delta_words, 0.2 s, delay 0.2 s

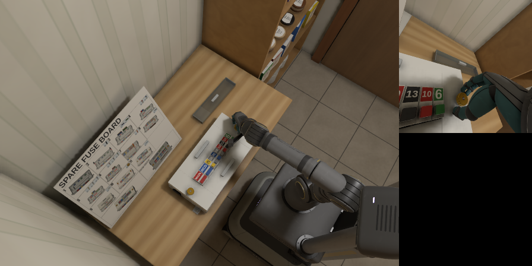R 174 1216 504, 0 100 0, -20 0 98, 34, tips 12 16 104, 20 62 105, 6 63 105. Base. Camera 1290, 2 93 37, 100 -3 0

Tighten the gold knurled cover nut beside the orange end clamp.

R near 1 ccw 33 close 1t500500500m500500500 B500500500
